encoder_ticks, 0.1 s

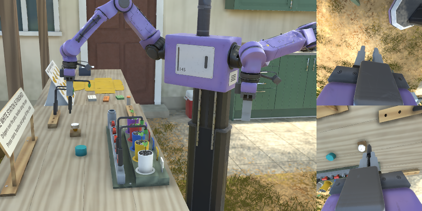R joints 152 22 -25 100 4 -50 35, 453 -497 201, 3 -4 -100, -74 -67 0, 11. L joints 152 62 26 105 -39 -94 -20, 474 377 259, 0 0 -100, -96 -27 0, 26. Torso joints 837. Base. Camera 1622 721 626, -82 -50 -28, -53 85 2
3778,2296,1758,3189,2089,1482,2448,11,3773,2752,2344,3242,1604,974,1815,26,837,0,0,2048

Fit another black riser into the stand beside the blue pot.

3767,2203,1842,3230,2136,1485,2529,0,3773,2753,2344,3242,1604,974,1815,26,837,0,0,2048
